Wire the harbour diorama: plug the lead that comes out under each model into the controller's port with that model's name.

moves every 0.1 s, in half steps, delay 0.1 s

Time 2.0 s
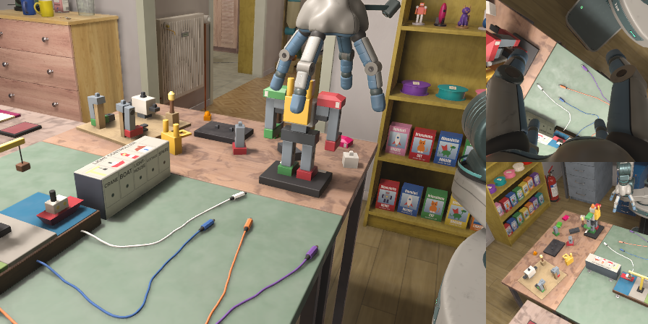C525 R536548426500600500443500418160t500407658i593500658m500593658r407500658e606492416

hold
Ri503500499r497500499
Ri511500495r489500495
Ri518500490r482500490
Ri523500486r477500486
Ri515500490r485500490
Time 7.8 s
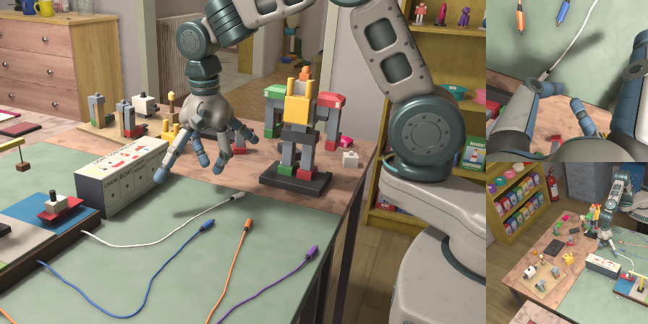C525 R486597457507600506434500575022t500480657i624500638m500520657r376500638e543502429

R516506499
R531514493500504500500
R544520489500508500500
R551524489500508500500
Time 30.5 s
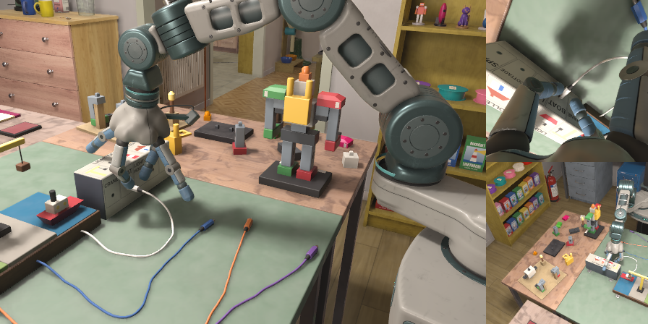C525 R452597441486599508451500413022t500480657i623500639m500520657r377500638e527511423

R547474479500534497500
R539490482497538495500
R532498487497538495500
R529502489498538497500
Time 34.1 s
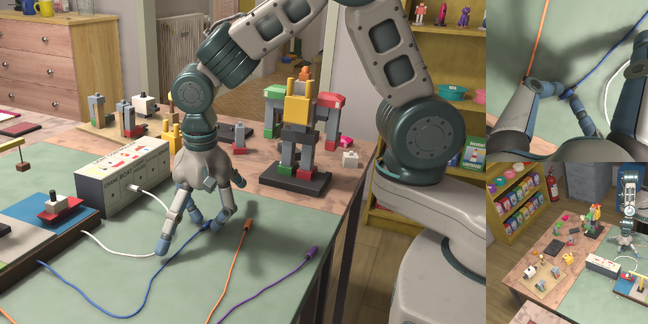C525 R486612425505600507415501553021t500480657i624500638m500520657r376500638e539501416

hold
Rt500499500
Rt500504500m500496500
hold
hold
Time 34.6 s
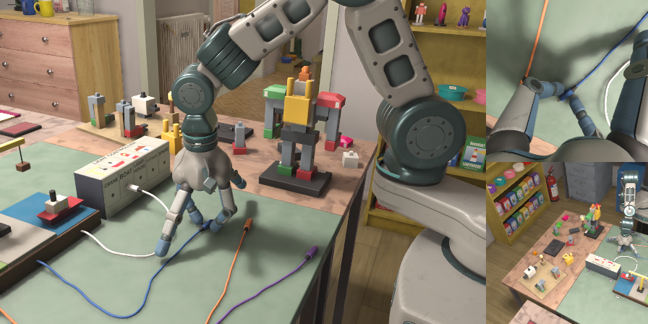C525 R487612425505600507415500553018t500481657i624500638m500519657r376500638e539501416

Rt500504500m500496500
Rt500504500m500496500
Rt500504500
Rt500504500m500496500
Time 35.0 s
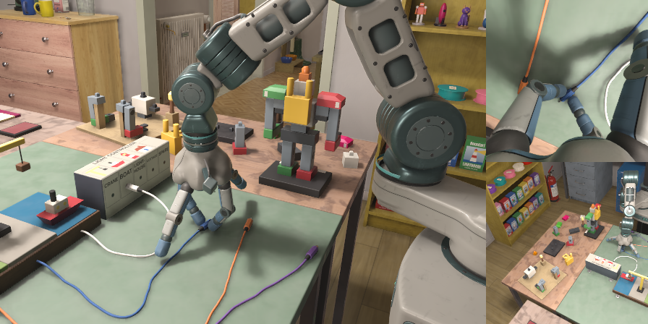C525 R487612425505600507415501553009t500486657i624500638m500514657r376500638e539501416

Rt500500499m500499500
Rt500502498i498500502m500495497r500500501
Rt500504497i495500505m500493496r503500503
Ri493500506m500494497r506500505
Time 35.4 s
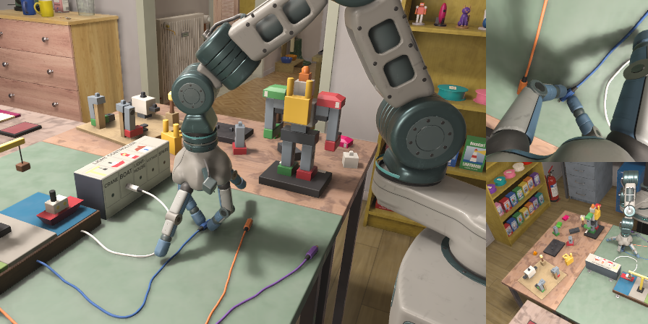C525 R486612425505600507415500553007t500487657i623500639m500513657r376500638e539501416

Rt500504499i493500505r507500506
Ri493500505r507500505
Ri493500505r507500505
Ri493500505r507500505
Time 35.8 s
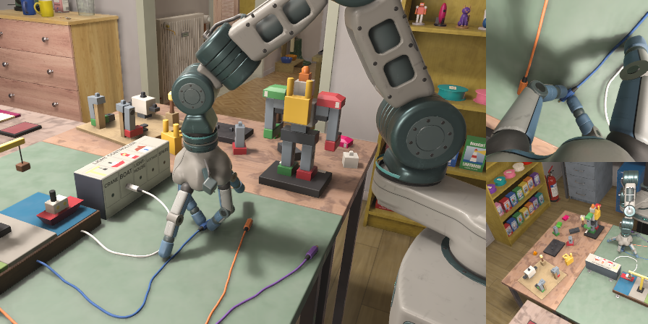C525 R486612425505600507415500553006t500488657i615500645m500513656r384500645e539501416

Ri493500505r507500505
R501500502i493500505r506500504
R501496502i494500504r506500504
R500492500i496500502r506500503
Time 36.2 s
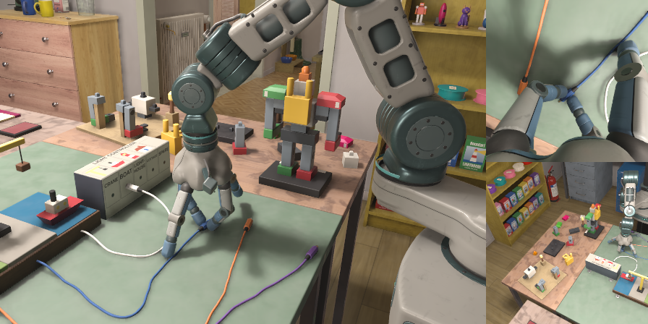C525 R487612425505600507415500553006t500488657i608500651m500513657r392500650e539501416

R500486500i499500501
R500478500i499500500r502500501
R490462500500496500500
R476440500500488500500i501500499
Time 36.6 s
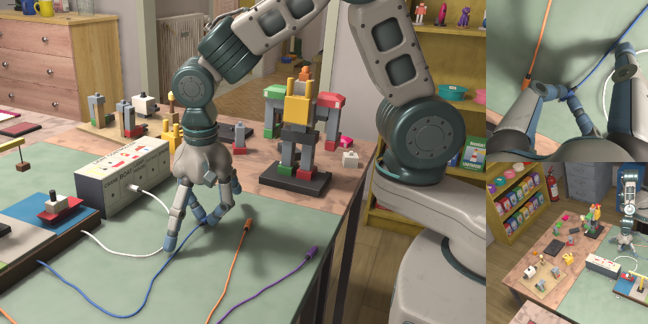C525 R486608425505600507415500553006t500488657i605500652m500513657r396500652e540500416

R460424499500478500500i499500500
R448418500500470500500
R444426500500466500500
R441446500500464500500
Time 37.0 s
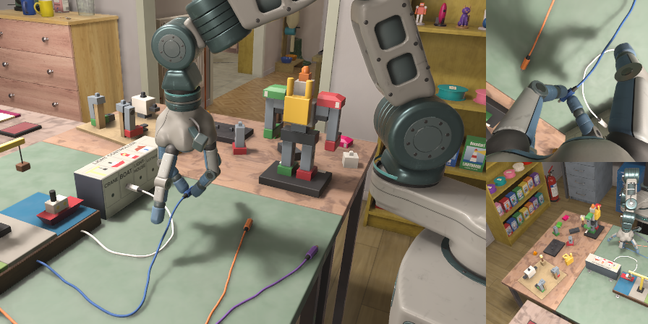C525 R477592425503600508407500537006t500488657i604500652m500513657r396500652e542499414

R441466500500462500500
R443482499502462499500
R446492499503462500500
R446498499501462502500
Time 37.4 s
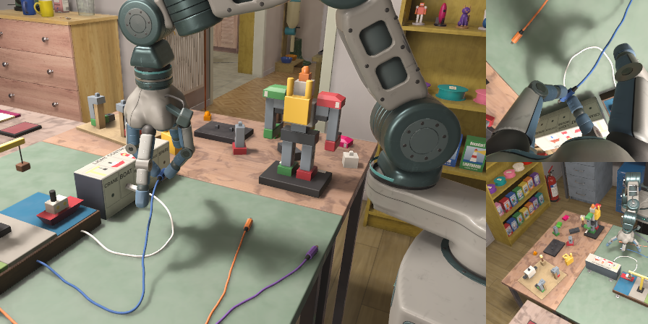C525 R465585425501600508401501510006t500488657i603500652m500513657r396500652e535502413

R447500501500462500500
R445502502500462500500
R442502501501462502500
R439502504501464502500
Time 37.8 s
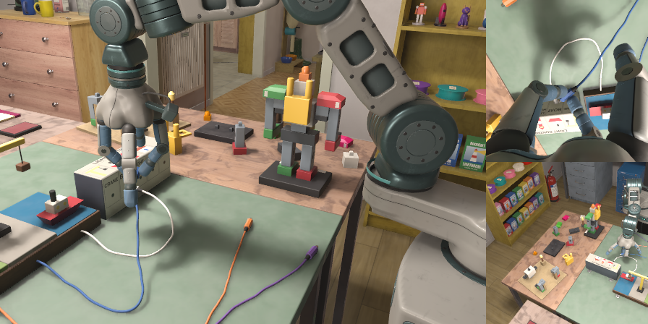C525 R454585425499600508402501482006t500488657i603500652m500513657r396500652e525507411

R438506509501472502500
R438510516501484502500
R449514518500492500500
R466516514
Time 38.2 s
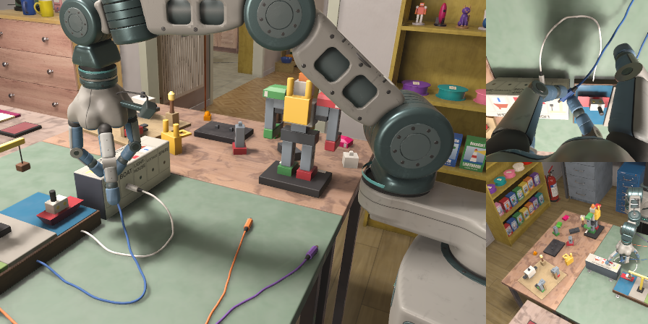C525 R441587427497600508406500465006t500488657i603500652m500513657r396500652e514516409

R483512507
R495504503
hold
R500500500501502502500
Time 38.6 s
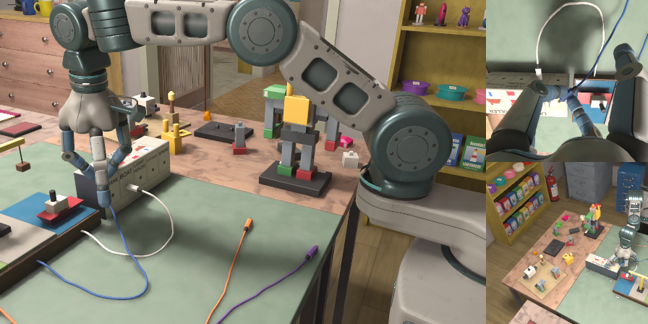C525 R437589429498600508407501464006t500488657i603500652m500513657r396500652e509521409

R500500500
hold
Ri501500500m500496498r499500500
R500502503t500502499i503500499m500497499r498500499
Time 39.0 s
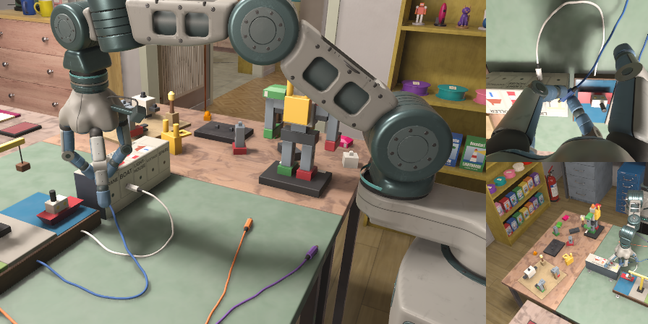C525 R437589429497600509406500465006t500488657i604500652m500513657r396500652e509521409

R500506503i505500497m500498499r496500497
R500506503t500501499i506500496r494500496
R501506502t500501500i507500495m500499500r493500496
R500510500i507500496r493500496
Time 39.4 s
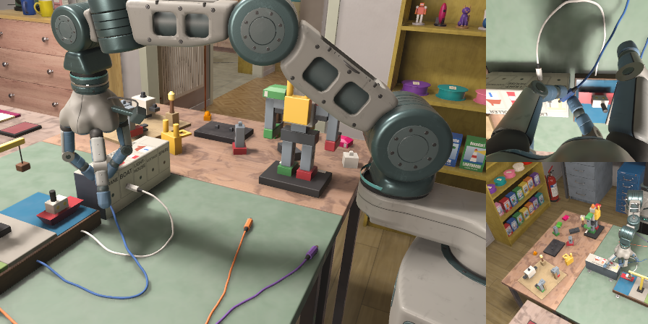C525 R437590429497600509406500465007t500487657i609500649m500513657r391500649e509521409

R500516500i506500496r494500496
R498518501t500500499i505500497r495500497
R497516500t500500499i503500497r496500497
R500516500t500500501i505500496
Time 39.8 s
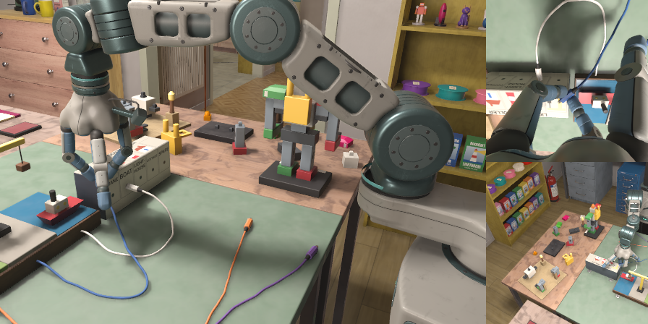C525 R437590429496600509406499465007t500487656i617500645m500513657r384500645e509521410

R504514502t500500501r497500497
Rm500501500r496500497
R501516502i502500498
R501514502m500499500
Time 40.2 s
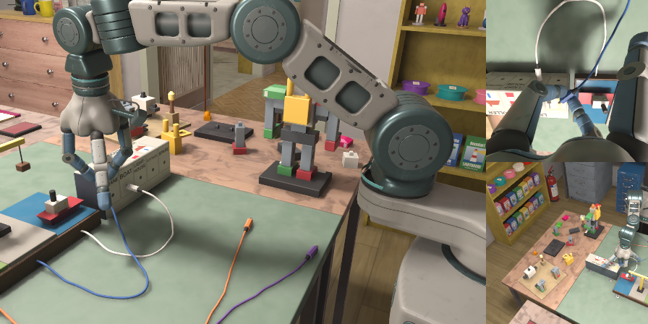C525 R437591429496600509406500465009t500487657i620500641m500515657r380500642e510520410

hold
hold
R498504501
R500502500t500501500m500495498
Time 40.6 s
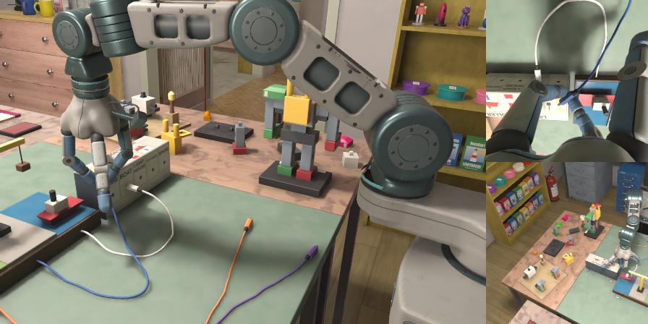C525 R437591429497600509406500465009t500487657i621500641m500515658r379500641e509521410

R504494499500498500500t500502499i498500502m500494497r502500501
R512486499500494500500i497500502r503500502
R523484501504482502500i497500503r504500503
R529490504507472503500i497500502r506500505
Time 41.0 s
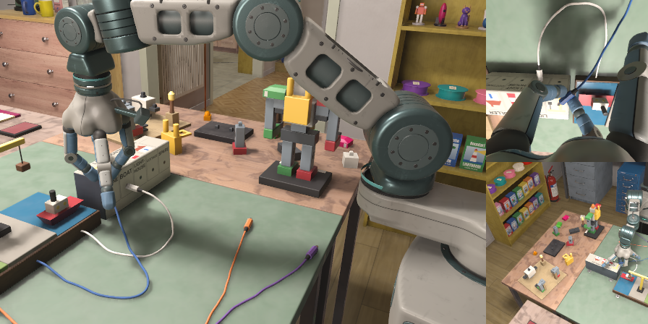C525 R439590429496600509407500462008t500487657i619500643m500514657r381500642e511519410

R533496506507466503500i495500504
R532498507505462504500t500503499i496500503r505500504
R528502505505462504500i496500503r502500502
R523506501505462504500
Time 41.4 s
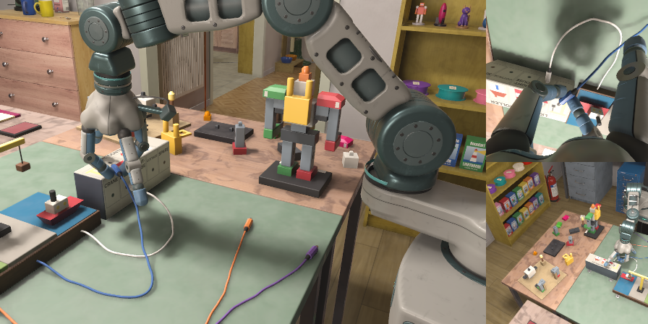C525 R445589430491599512420500439008t500487657i615500646m500514657r387500647e520511412

R514510500505462504500e530490515
R511512502502462503500i498500501m500496498r497500498e525494519
R508516501501462502500
R503522498501462502500
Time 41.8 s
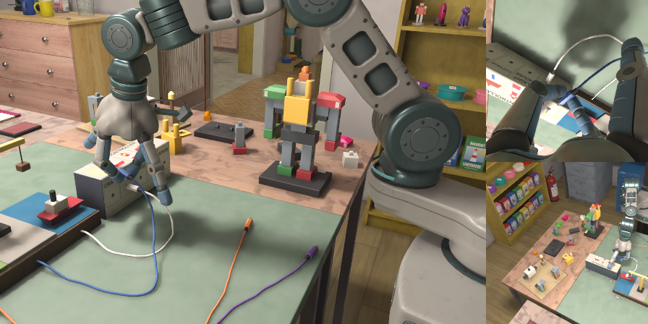C525 R448591431485598512440500420008t500487657i612500648m500514657r386500647e527508414

R500532500500470500500
R498540504499478498500
R493538505498488497500
R492530503498496497500
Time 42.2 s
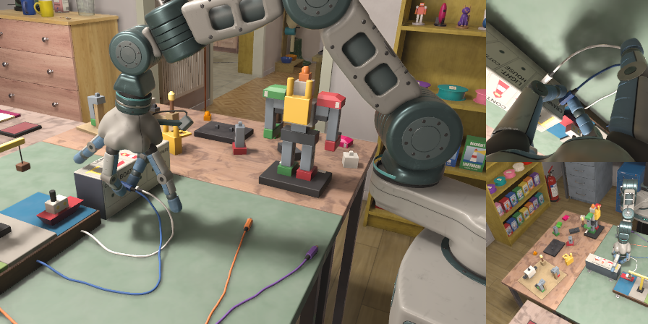C525 R448598430483598508458501409008t500487657i612500648m500514657r384500645e527509417

R497516502
hold
hold
hold
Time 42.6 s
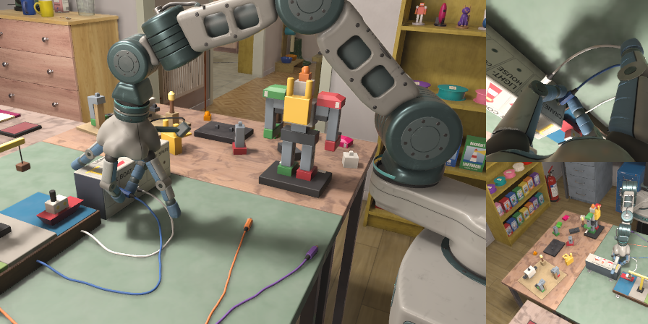C525 R447601431484598508459500409008t500487657i612500648m500514657r382500644e525511417

R500510500495502493500t500507496m500489495r501500500
R498518501494502487500t500514492i498500501m500480489r502500501
R498520501495500489500t500519488i494500504m500472482r505500504
R498520501i493500504
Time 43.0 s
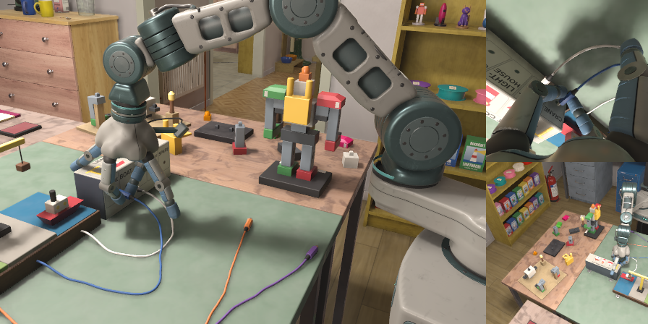C525 R447602431487599506458500409006t500488657i610500648m500513657r378500640e523513418

R500518500i493500504r507500505
R500518500t500517490i493500504r507500506
Ri494500503
Ri495500503r507500506
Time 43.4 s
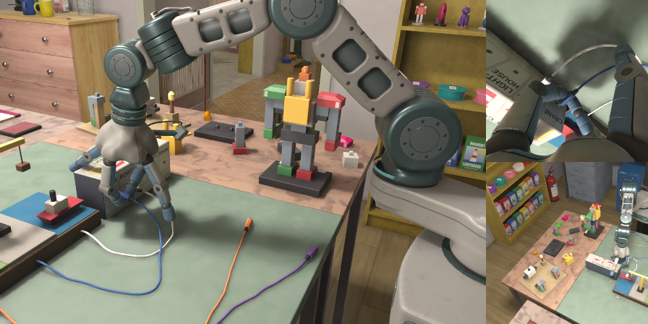C525 R447603431486599506458500409005t500489656i602500653m500513657r377500639e522513418

Ri496500502m500473482r507500506
hold
hold
R496520501495506486500
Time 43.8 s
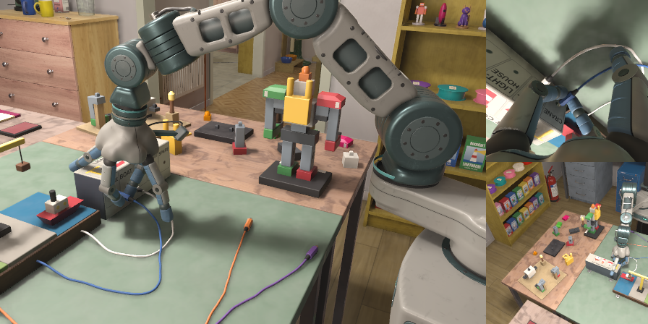C525 R447603431485599506458500409005t500489656i598500655m500513657r377500639e523513418

R491526501494510485500
R492526503492510486500
R495516503494508487500
R495512506492504486500r507500507
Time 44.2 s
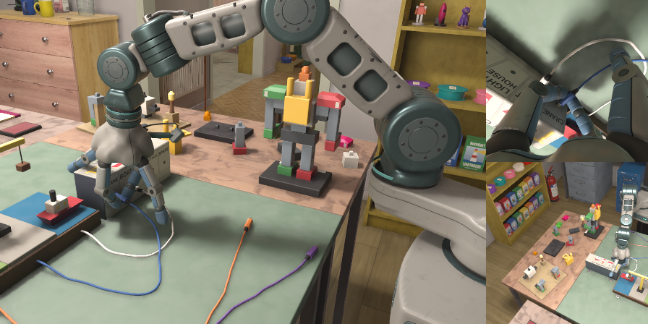C525 R445604431488599506454500411005t500489656i598500656m500513657r375500637e520515418

R493510507491502484500
R492510510490494482500
R491510511491488480500
R492508510491484480500
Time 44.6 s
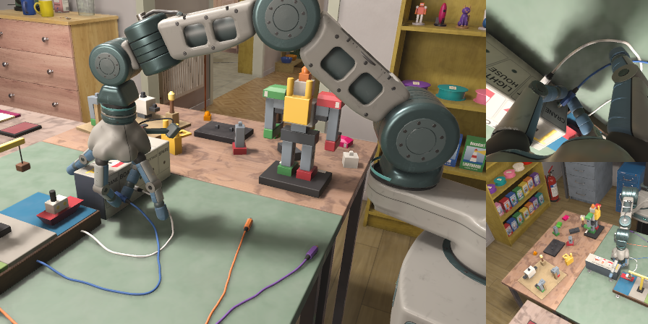C525 R445604432494600503456500410005t500489656i598500656m500513657r375500637e517517418

R491510509491484484500
R491512504494496492500
R490514500499508498500
hold
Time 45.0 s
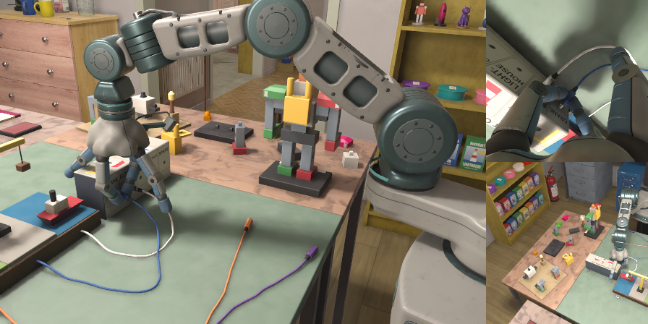C525 R445603433498600501461500408005t500489656i598500656m500513657r375500637e515520420

R491512501499504496500
R492510503
hold
R494508502t500515491m500475484
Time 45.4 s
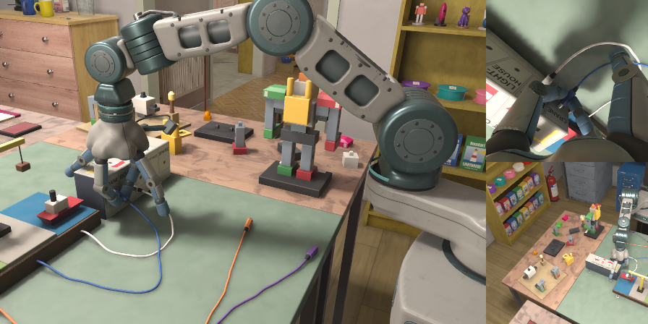C525 R445604432496600502458500409005t500489656i598500656m500513657r375500637e515519419

R498502501498500497500t500513493m500479487
R502490499500500503500t500511494m500482489
R505470497504500509500t500509495m500483491
R511450495507502517500t500509496m500485492r507500506
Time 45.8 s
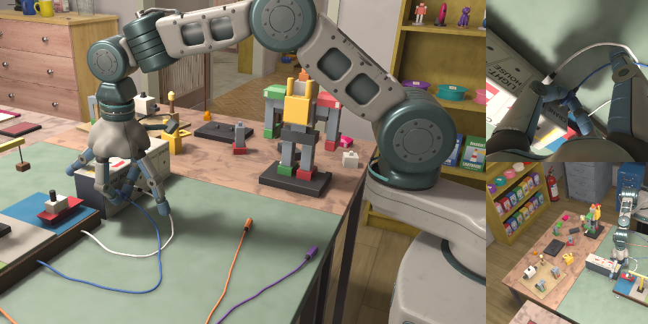C525 R445603432494600502459500409005t500489656i598500656m500513657r377500639e517518419

R526442489507510517500t500508496m500486492r508500506
R542450487504518509500m500486492r507500505
R542472487501528502500t500507496m500487493r507500505
R533492491500534497500r507500505
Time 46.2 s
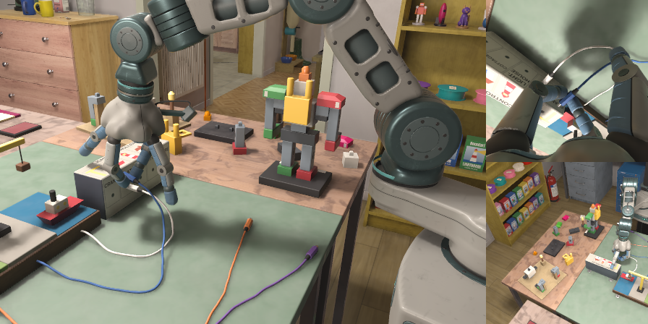C525 R451592430485599508450499413006t500488656i598500656m500513657r386500647e528507417

R528504495500538497500m500488493r507500505
R528504495499538498500t500507497m500488494r507500504
R528504495499536498500r505500503
R527506496498536497500
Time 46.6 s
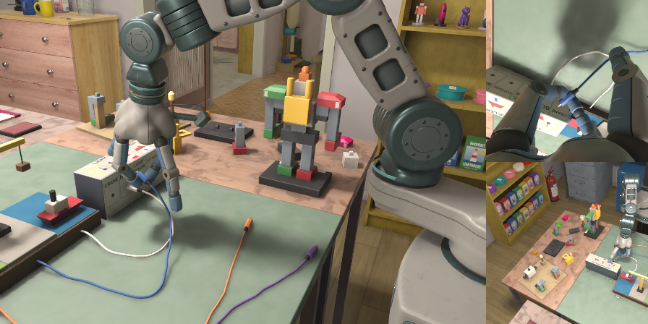C525 R458592429488599511428500430006t500488656i598500656m500513657r395500652e532504415

R527506496498538497500r504500502
R528506495499538498500
R528504495499538498500
R527504496499536498500r503500501
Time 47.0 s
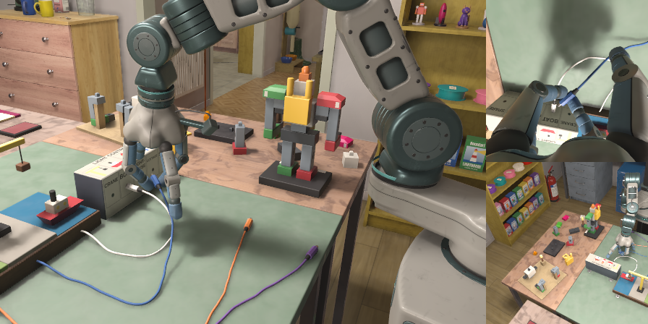C525 R464593428493599513412500453006t500488657i598500656m500514657r399500654e534502413

R528506498497536500500
R528506498497538500500r503500501
R528504498499538498500e513498505
R527504496499538498500e513498505
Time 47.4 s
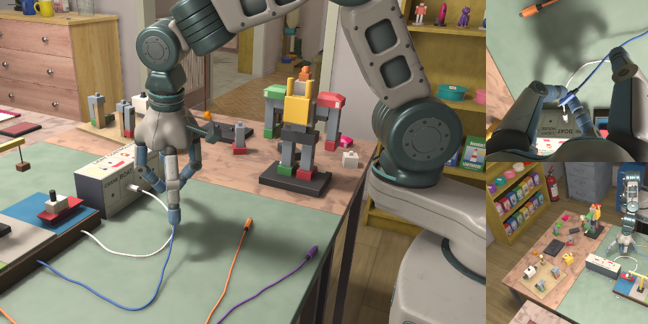C525 R470594427497599512402500479006t500488657i598500656m500514657r402500655e537501413

R529504497497536500500e514496502
R528506495497536500500
R528506495497538500500
R528504498497538500500
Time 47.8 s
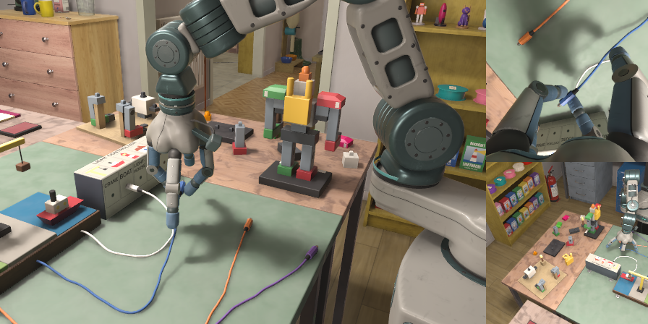C525 R476596426501599511400500506006t500488657i598500656m500514657r403500656e540500414

R528506498497538500500
R527508496497536500500
R528512498498536501500m500488494
R528520498498536501500
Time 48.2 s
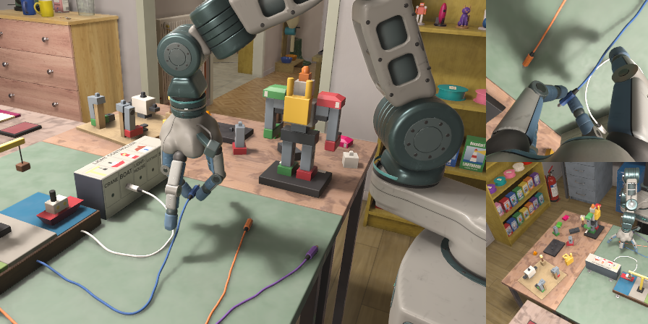C525 R482597425503600509406500534006t500488657i598500656m500514657r403500656e543499414

R525536497496532501500
R518550497496524501500
R510550500498514501500
R504542499
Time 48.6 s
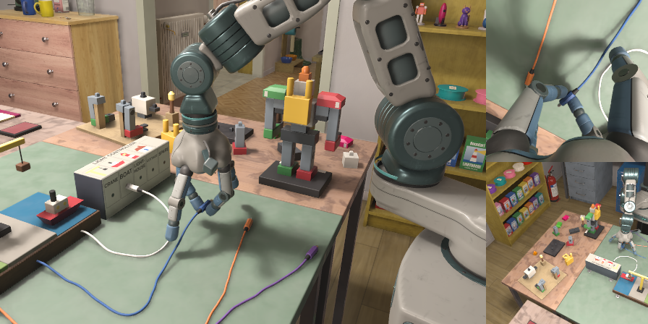C525 R486605425505600506415501553006t500488657i598500656m500514657r403500656e543499415

R500530500498500501500
R500522500
hold
hold
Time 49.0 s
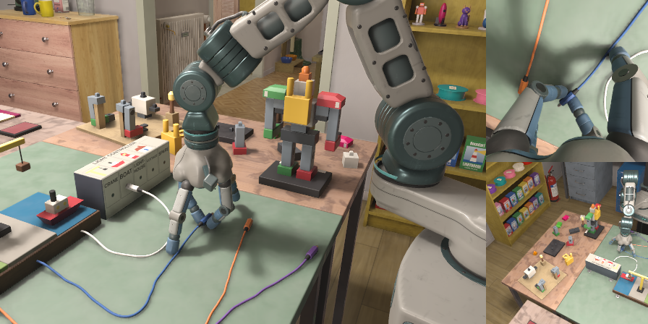C525 R487611425504600506416500554006t500488657i598500655m500514657r403500656e539500416

R500502500
hold
Rt500505497m500491495
Rt500502499m500497498
Rt500499500m500501500
Rt500497500m500503500
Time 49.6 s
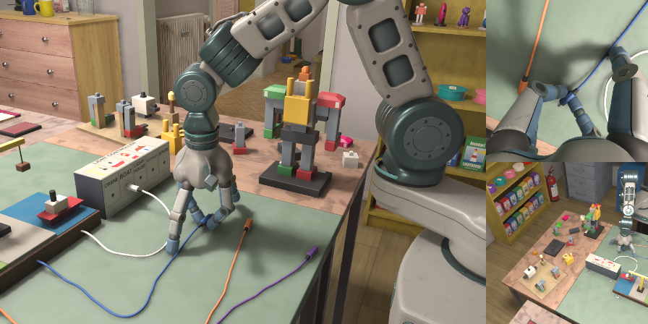C525 R486611425504600505415500553008t500488657i598500655m500515657r403500656e539501416

hold
hold
Rt500496500i503500498m500503500r497500498
Rt500495500i511500494m500503500r487500493
